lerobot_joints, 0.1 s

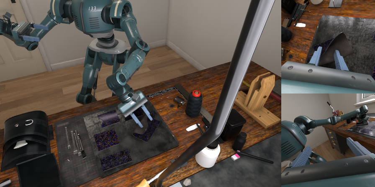R joints 47 32 -19 102 -53 89 -41, 393 -88 259, -34 93 -17, 94 32 -10, 110. L joints 68 39 -50 46 -155 90 42, 600 556 43, 7 59 -81, 72 -59 -37, 39. Torso joints 346. Camera 1104 742 649, -71 -28 -64, -36 93 -2
{"right_j1.pos": 46.7, "right_j2.pos": 31.7, "right_j3.pos": -19.5, "right_j4.pos": 101.5, "right_j5.pos": -52.9, "right_j6.pos": 88.5, "right_j7.pos": -41.0, "right_grip.pos": 100, "left_j1.pos": 68.4, "left_j2.pos": 39.3, "left_j3.pos": -50.3, "left_j4.pos": 45.9, "left_j5.pos": -155.5, "left_j6.pos": 90.4, "left_j7.pos": 41.9, "left_grip.pos": 35, "t1.pos": 346.2}

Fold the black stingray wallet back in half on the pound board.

{"right_j1.pos": 46.9, "right_j2.pos": 31.7, "right_j3.pos": -19.5, "right_j4.pos": 101.4, "right_j5.pos": -52.9, "right_j6.pos": 88.5, "right_j7.pos": -40.9, "right_grip.pos": 100, "left_j1.pos": 76.5, "left_j2.pos": 34.0, "left_j3.pos": -57.7, "left_j4.pos": 29.3, "left_j5.pos": -146.1, "left_j6.pos": 88.9, "left_j7.pos": 54.7, "left_grip.pos": 26, "t1.pos": 345.2}
